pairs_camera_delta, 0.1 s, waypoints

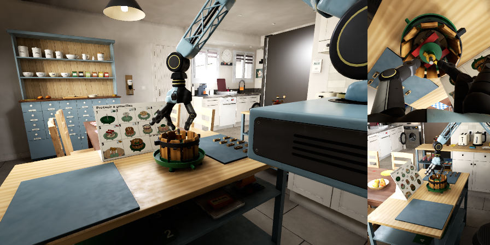R -18 14 858, 2 98 19, -96 -3 26, 41, tips 0 -33 176, 30 126 155, 0 31 179, -30 124 158. Camera 360, -2 -98 -19

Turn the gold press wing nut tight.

position x=+13 y=-81 z=-39 rotation rx=-0.1 ry=+0.9 rz=+0.2 grip=+42 thumb thumb_x=+0 thumb_y=-23 thumb_z=-1 index index_x=+0 index_y=+0 index_z=+0 middle middle_x=+0 middle_y=+22 middle_z=-1 ring ring_x=+0 ring_y=+1 ring_z=+0
